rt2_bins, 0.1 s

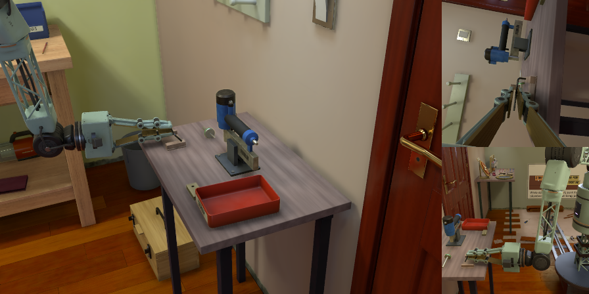R 837 552 48, 99 -15 -5, -5 1 -100, 11. Base. Camera 538 -681 672, 32 81 -48, 92 -38 -3

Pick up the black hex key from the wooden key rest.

0 128 128 128 128 128 128 228 128 128 128
